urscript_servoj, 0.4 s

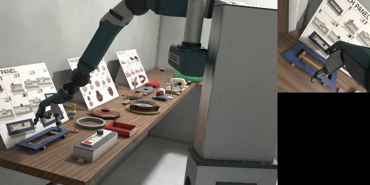R joints -75 79 74 -10 13, 212 638 70, -12 5 -99, 43 90 -1, 69, tips 15 -11 123, 15 103 125, 6 44 74. Torso joints 860. Base. Camera -1019 438 504, 97 -12 -22, -10 -99 10
servoj([-1.3032, 1.3746, 1.2885, -0.1748, 0.2239])
rq_move(72)
set_thumb([0.015, -0.011, 0.123])
set_index([0.015, 0.103, 0.125])
set_middle([0.006, 0.044, 0.074])
set_torso([0.860])
set_base([0.000, 0.000, 0.0000])

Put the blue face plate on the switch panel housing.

servoj([-1.3021, 1.3926, 1.2744, -0.1877, 0.2283])
set_thumb([0.015, -0.011, 0.124])
set_index([0.015, 0.104, 0.124])
set_base([0.000, 0.000, -0.0001])
